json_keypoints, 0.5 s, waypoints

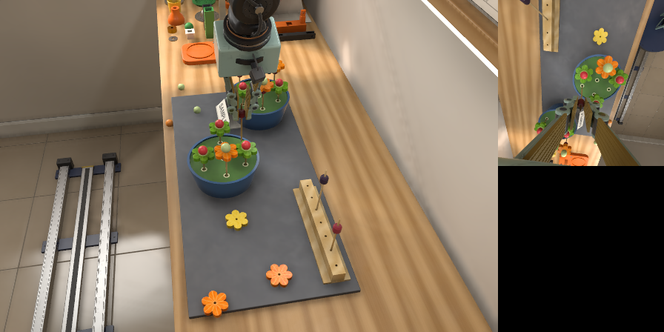R 661 460 1003, 0 27 -96, -100 0 0, 17. Camera 534 -356 1648, 12 69 -71, 99 -17 1
{"arm": {"points": [661.5, 427.4, 1118.7, 679.7, 460.0, 1003.2, 642.3, 459.9, 1003.3]}}

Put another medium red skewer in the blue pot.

{"arm": {"points": [661.4, 426.1, 1089.1, 677.9, 458.9, 973.7, 644.1, 458.8, 973.7]}}
